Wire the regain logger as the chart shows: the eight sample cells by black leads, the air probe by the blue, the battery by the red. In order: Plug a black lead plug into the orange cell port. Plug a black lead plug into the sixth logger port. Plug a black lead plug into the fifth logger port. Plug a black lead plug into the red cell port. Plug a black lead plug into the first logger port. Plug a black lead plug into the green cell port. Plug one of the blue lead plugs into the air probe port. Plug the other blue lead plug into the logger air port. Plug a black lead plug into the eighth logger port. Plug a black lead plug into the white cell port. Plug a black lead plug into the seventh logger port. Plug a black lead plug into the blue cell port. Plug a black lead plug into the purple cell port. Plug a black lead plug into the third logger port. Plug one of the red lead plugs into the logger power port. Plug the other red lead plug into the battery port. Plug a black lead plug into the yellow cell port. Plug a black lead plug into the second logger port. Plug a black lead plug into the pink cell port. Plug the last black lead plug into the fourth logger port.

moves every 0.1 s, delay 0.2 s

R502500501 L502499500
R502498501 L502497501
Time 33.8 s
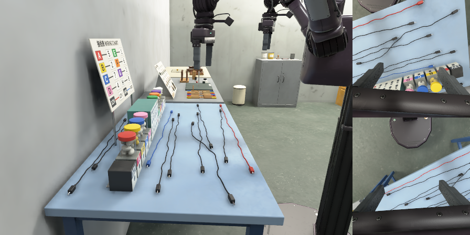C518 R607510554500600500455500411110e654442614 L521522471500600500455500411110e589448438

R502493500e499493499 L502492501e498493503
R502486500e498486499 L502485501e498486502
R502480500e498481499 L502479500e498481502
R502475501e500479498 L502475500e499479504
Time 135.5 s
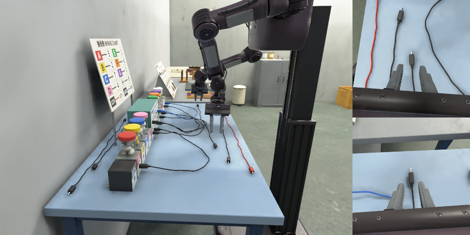C518 R536601659500584554600500499028e618519637 L541598499495589454400497505032e524484485

R501513509 L499517489505495498500e502509478
R501512508 L500519490503497499500e506518481
R501511507 L501519491e507519485
R501508506 L501514492e506515490
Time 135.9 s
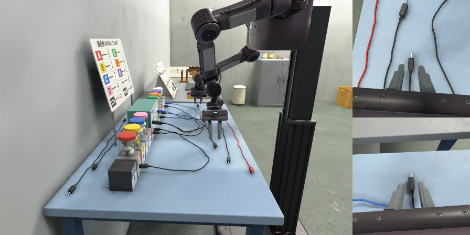C518 R536607663500584554600500499028e615518638 L540606495502592461400500497027e525488474

R501505504 L501508495e504509493
R501503501 L501504497e502504497
Le501502500
hold
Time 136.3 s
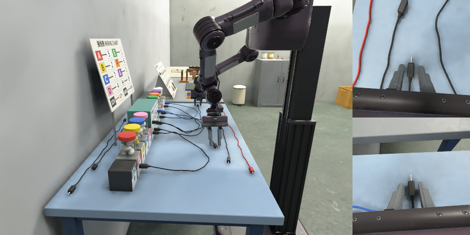C518 R536610666500584554600501499028e613518639 L540610493502592461400501497027e526493471

R501498499500500500472 L501499499500500500473
hold
R501499499 L501500499
hold
hold
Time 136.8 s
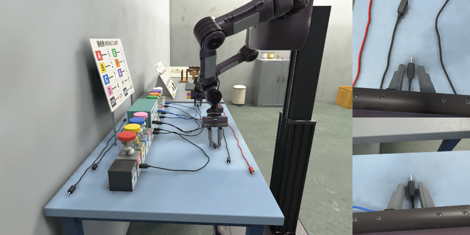C518 R536610666500584554600500499016e613518639 L540610493502592461400501497027e527493471

hold
hold
hold
R501495496 L501495502
R501490492 L500490504
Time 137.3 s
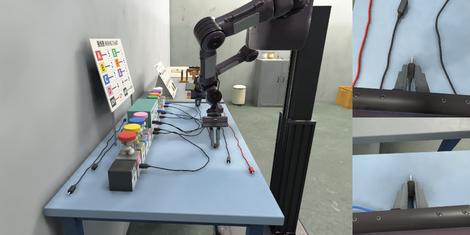C518 R536610666500584554600500499013e613518639 L540610493502592461400501497013e527493471

R499485484500498500500 L497484504500502501500
R496481475501495499500 L494481503500505500500
R493481466501491500500 L488484500500509500500
R490485460500488500500 L483489497500513500500
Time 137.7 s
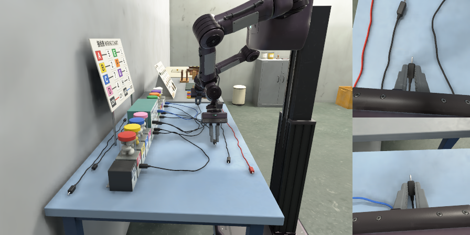C518 R535604659498584555600500503013e615517639 L538604495500592461400500500013e525489471

R487488455500486500500 L479492494500516500500
R485489452500484500500 L477495492500518500500
R485490451500484500500 L477496492500518500500e499493490
R485491451500484500500 L477495491500518500500e502499482
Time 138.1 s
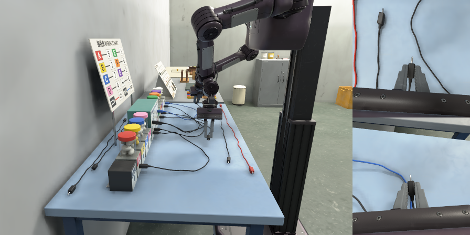C518 R529599639486584553597500525013e612515641 L529601493491592462403501524013e523483470

R485490451500484500500 L477495491501518501500e503499477
R486490450500483500500 L477496492501518501500e505502477
R486490450499483500500 L477496492500518500500e506502475
R486491451499484500500 L477496492500518500500e507501475
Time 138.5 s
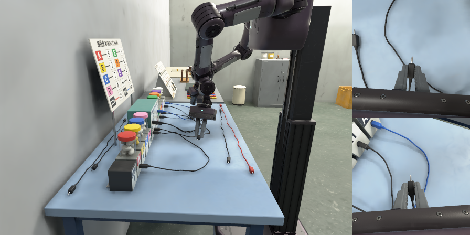C518 R522595617474583548587500548013e602515642 L518599490481592466413500550013e525483460

R486491450500484500500 L478496493500519501500e507499476
R485490450500484500500 L478495493500519501500e507496477
R485490450499484500500 L478495493501518500500e507494478
R487491450500483500500 L477496493501518500500e508494478
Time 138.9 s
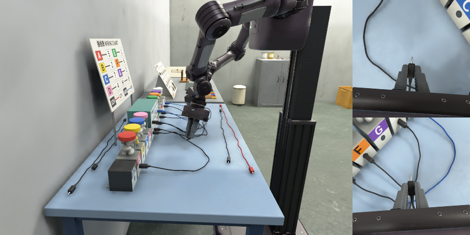C518 R515590596463584540573500569013e591517639 L508597487472592473431500572013e528482450

R486492451500484500500 L477496493500518500500e508495480
R484493452500484500500 L478495493500518500500e506492484
R481495453499483500500 L478495494500519500500e507493483
R478497456499484500500 L478495494500519501500e509495482
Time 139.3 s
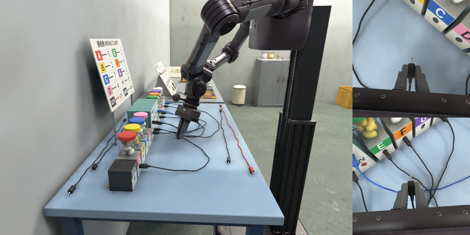C518 R508587573454584530553499585013e579520631 L497595483466592482453501589013e531479441

R475500458499484500500 L478495493500518501500e509497485
R473503459500483500500 L479495493500518500500e508497487
R470505462500484500500 L479496494501518500500e507497489
R468507465499485500500 L479497495501518500500e506500492
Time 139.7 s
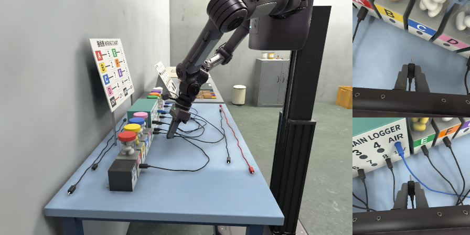C518 R496588554448584517530499596013e567521620 L487594481462592492480501598013e535478434

R471512471499486500500 L482502496500515500500
R476516478499489501500 L485508497500511500500
R483521487499494501500 L489516499500507500500
R489524495499497500500 L492522500500504500500
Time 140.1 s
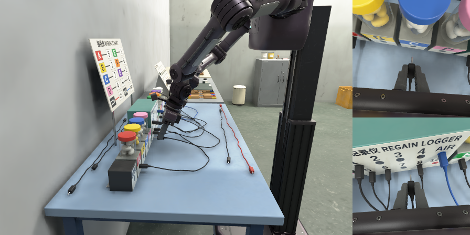C518 R482593540446584506509499600013e556518610 L478595478461592501503500600013e536478432

R494522500 L495520501
R497516501 L497514501
R500507501 L500507501
hold
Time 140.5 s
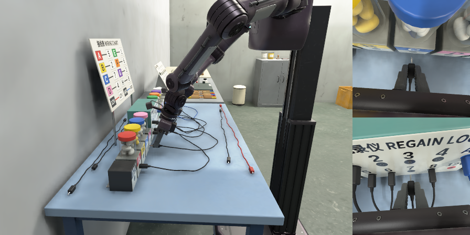C518 R478603539446584504507500600013e554518604 L474604478462592503507500600013e534483437

hold
hold
hold
hold
R501500502 L501498502
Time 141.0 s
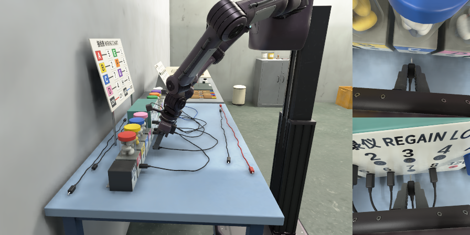C518 R478603539446584504507500600013e554518604 L475605478462592503506500600013e534484437

R501500503 L501498503
R502500503 L501498502
hold
hold
hold
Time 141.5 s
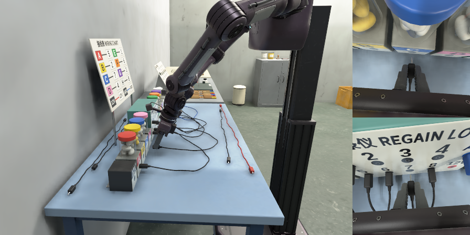C518 R479604540446584504507500600013e554518604 L475604479461592503506500600013e534483437

R500499500 L500499501
R498498500 L498499501
R496498501 L496499501
R496499501 L496499500499500501500
R496499501 L496499500
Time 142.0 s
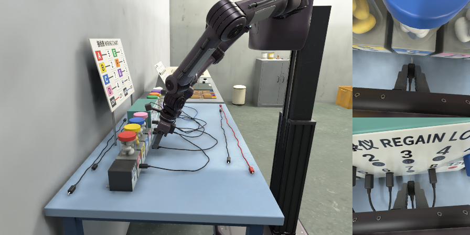C518 R477603539446584504507500600013e554518604 L473604479462592503506499600013e534484438

R496498501 L496499501
R496499501 L496499501
R495499501 L495498501
R495498501500499501500 L494498501
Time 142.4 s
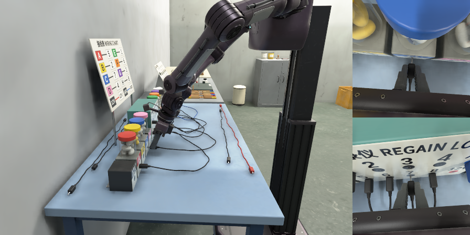C518 R475603540446584504507500600013e553517602 L471605479461592502506500600013e533484439

R494499501 L493498502
R493499501 L493498502
R493498501 L492498502
R491498501 L490498502
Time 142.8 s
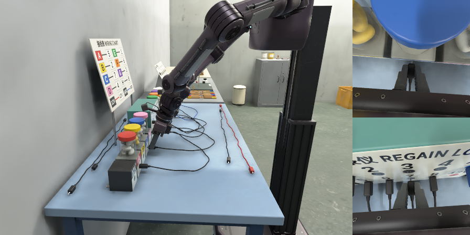C518 R474603540446584504506499600013e552517601 L470605479462592502506501600013e533485440

R489499501 L489498502
R489499501 L488498502
hold
hold
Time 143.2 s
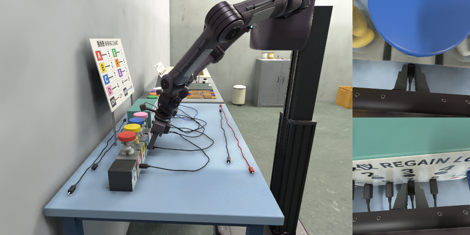C518 R473603540447584504506499600013e552517600 L469605479462593502507501600013e532485442

R495498501 L494498501
R497498500 L496498501
R499498500 L498498501
R501498500 L500498501
